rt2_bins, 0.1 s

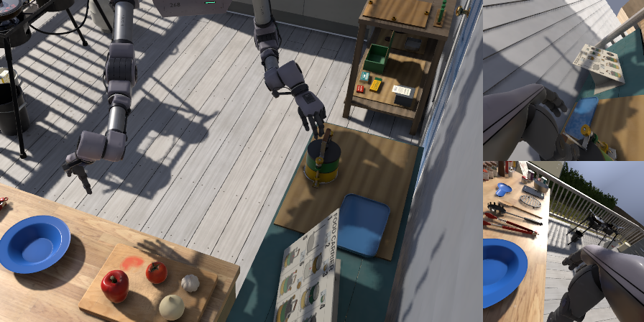R 576 -420 260, 12 -3 -99, -84 -53 -9, 96, tips 15 -12 123, 26 105 124, 5 106 125, -16 106 122, -40 102 103. L 426 376 243, 30 22 -93, -90 -26 -35, 60, tips 15 -9 124, 24 -84 126, 5 -84 125, -11 -40 66, -27 -38 59. Base. Camera 1771 -82 1500, -70 10 -71, 14 99 1

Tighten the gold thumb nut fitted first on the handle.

0 128 128 128 128 128 128 0 128 128 128 128 128 128 128 128 128 128 128 128 128 128 128 125 127 132 125 123 126 96 128 128 128 128 128 128 128 128 128 128 128 128 128 128 128 128 128 128
